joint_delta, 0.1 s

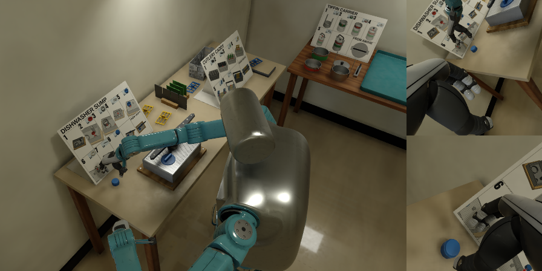R joints 61 10 -53 69 20 -73 46, 639 -82 74, -1 0 -100, 100 -2 -1, 55, tips 15 12 124, 24 82 126, 7 82 125. L joints 119 73 -124 126 86 -39 2, 418 239 168, 0 0 -100, -64 77 0, 42, tips 15 -19 125, 24 -76 125, 6 -75 125. Torso joints 307. Base. Camera 62 694 1241, 16 -68 -71, -96 -26 4

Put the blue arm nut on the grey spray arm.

R495512499505519529462501t500500500i500500500m500500500 L500500500500499500501501t500500500i500499500m500500500 B500500500
